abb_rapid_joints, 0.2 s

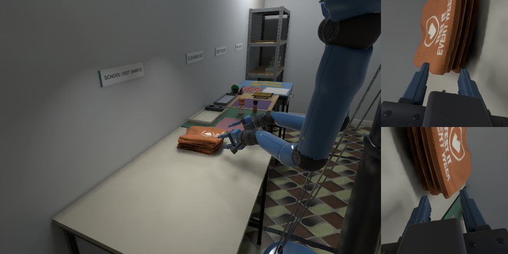R joints 29 -17 102 54 -38 -151, 492 -314 93, 90 8 -44, 44 -1 90, 50. L joints -52 3 81 -54 -34 -19, 496 -148 93, 84 -34 -41, -44 1 -90, 50. Torso joints 772. Base. Camera 166 894 619, 41 -83 -37, -90 -43 -3
T_ROB_R: MoveAbsJ [28.7,-17.1,101.5,54.0,-38.1,-150.9], vmax, fine, tool0;
T_ROB_R: g_MoveTo 50.3;
T_ROB_L: MoveAbsJ [-51.7,2.9,81.1,-54.0,-34.0,-19.0], vmax, fine, tool0;
T_ROB_L: g_MoveTo 50.0;
Set_torso [772.3];
Set_base [0.0,0.0,0.0];

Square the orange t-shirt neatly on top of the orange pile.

T_ROB_L: MoveAbsJ [-51.8,2.9,81.8,-52.7,-34.6,-20.3], vmax, fine, tool0;
Set_base [-0.1,0.0,0.0];
